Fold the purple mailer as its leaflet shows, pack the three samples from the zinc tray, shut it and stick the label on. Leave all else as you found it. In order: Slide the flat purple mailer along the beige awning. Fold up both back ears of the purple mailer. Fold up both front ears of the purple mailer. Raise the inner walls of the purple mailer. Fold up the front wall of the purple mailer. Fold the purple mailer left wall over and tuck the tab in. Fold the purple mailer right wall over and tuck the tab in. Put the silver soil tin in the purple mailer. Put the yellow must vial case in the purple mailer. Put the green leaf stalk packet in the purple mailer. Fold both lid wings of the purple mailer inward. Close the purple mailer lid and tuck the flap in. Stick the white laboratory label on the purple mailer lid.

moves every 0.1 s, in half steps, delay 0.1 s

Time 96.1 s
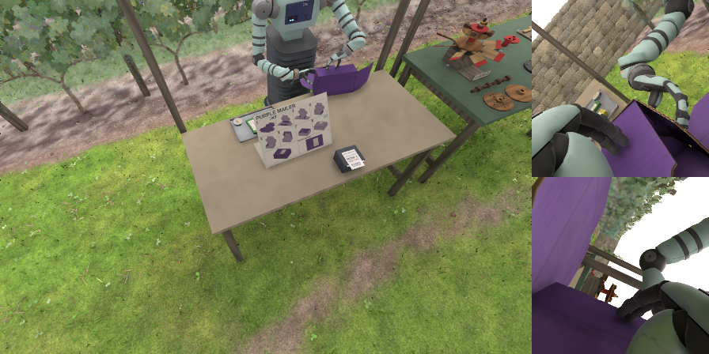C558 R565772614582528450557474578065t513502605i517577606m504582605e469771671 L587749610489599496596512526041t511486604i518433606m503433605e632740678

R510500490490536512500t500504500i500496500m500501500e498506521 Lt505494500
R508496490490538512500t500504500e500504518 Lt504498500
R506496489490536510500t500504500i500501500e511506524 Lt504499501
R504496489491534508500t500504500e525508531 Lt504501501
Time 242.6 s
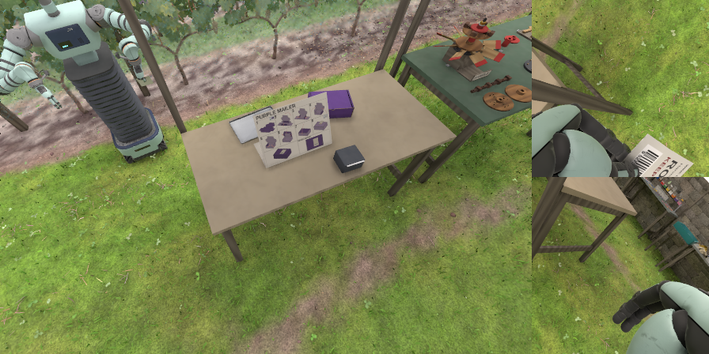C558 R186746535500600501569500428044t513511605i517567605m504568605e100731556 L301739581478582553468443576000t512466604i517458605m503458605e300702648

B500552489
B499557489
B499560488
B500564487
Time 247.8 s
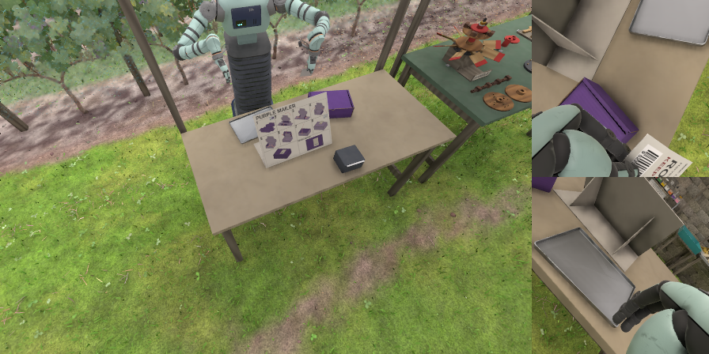C558 R426746586500600500545500411044t513511605i517567605m504568605e349731631 L550740596494582557492443582000t512466604i517458605m503458605e568702661

B503508499
hold
hold
hold
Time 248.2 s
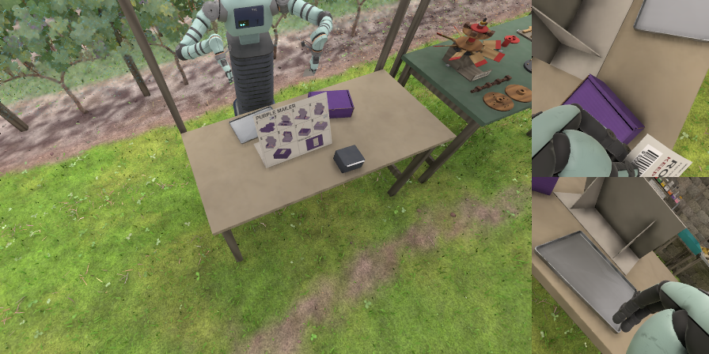C558 R429746585500600500545500411044t513511605i517567605m504568605e353731631 L552740595494582557492443582000t512466604i517458605m503458605e572702660

hold
hold
hold
B503505499
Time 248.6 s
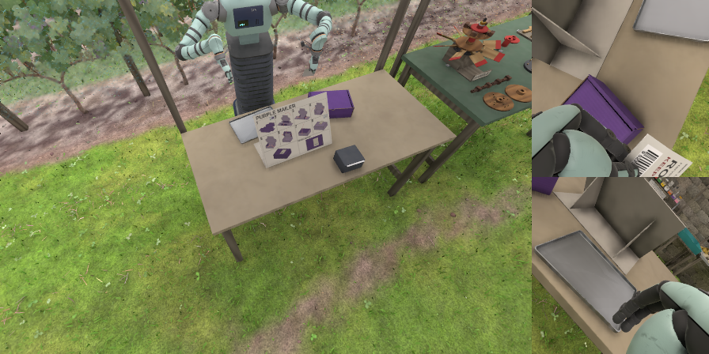C558 R428746585500600500545500411044t513511605i517567605m504568605e353731631 L552740595494582557492443582000t512466604i517458605m503458605e572702660

B507515496
B512525493
B517534491
B522542490
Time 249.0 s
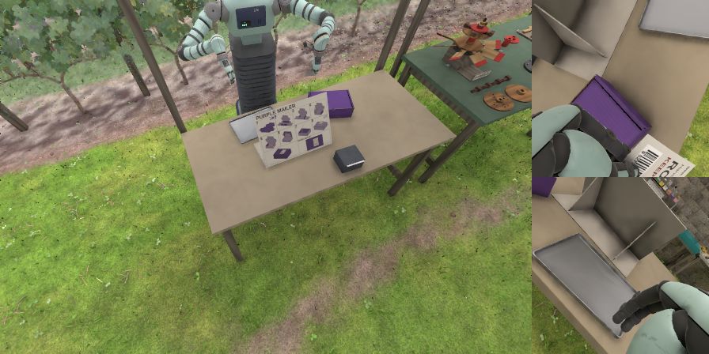C558 R434746584501600500544500410044t513511605i517567605m504568605e359731630 L557739592495582557493443582000t512466604i517458605m503458605e577702657

B526549488
B528554487
B529557486
B529558485
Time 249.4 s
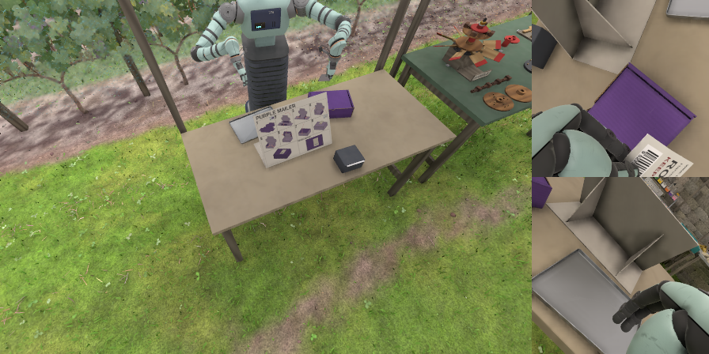C558 R454746577500600500540500409044t513511605i517567605m504568605e379731627 L578740580497582557496443582000t512466604i517458605m503458605e598702646

B529557486
B528554487
B526549488
B522543489
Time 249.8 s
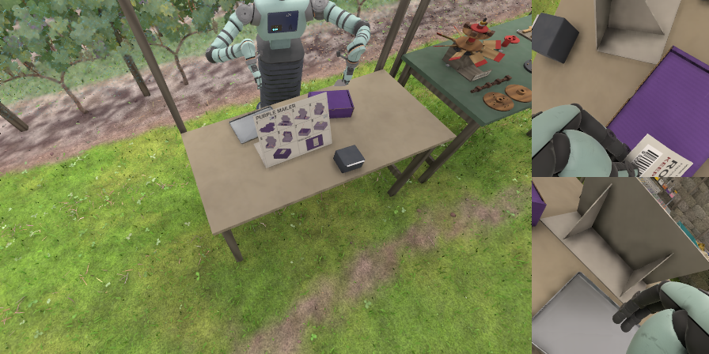C558 R475746570500600500536500407044t513511605i517567605m504568605e402731623 L599740568499582557500443582000t512466604i517458605m503458605e622702632

B518536491
B514527493
B509517496
hold
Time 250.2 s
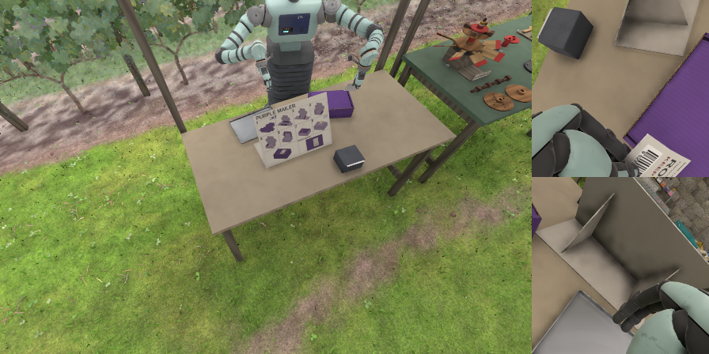C558 R488746565500600500534500406044t513511605i517567605m504568605e417731620 L611740560501582557502443582000t512466604i517458605m503458605e638702622

hold
hold
hold
hold
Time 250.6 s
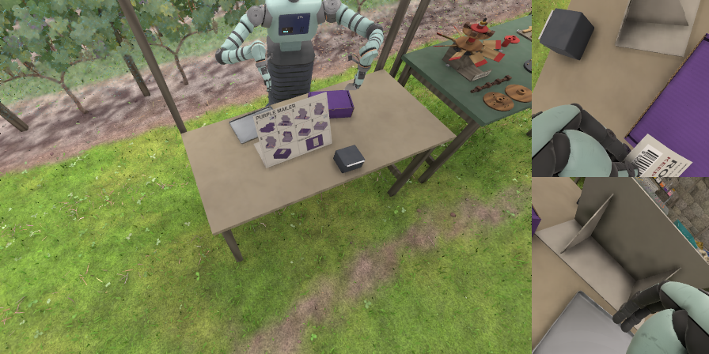C558 R487746565501600500534500406044t513511605i517567605m504568605e418731619 L611739560501582557502443582000t512466604i517458605m503458605e639702621

hold
hold
hold
hold
